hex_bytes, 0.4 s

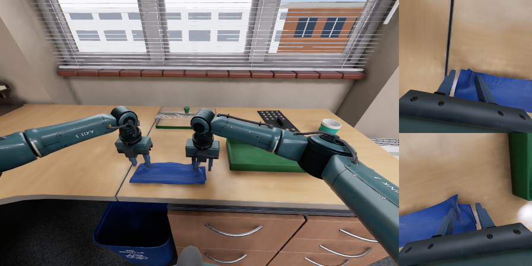R 10 441 389, 0 100 5, 100 1 -9, 46. L -228 442 409, 2 100 4, 100 -1 -9, 46. Base. Head -3 36. Camera 1201, 0 59 81, 100 0 0

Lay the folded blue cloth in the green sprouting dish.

80080184E8008008009497FC801854800800800959800800800800800
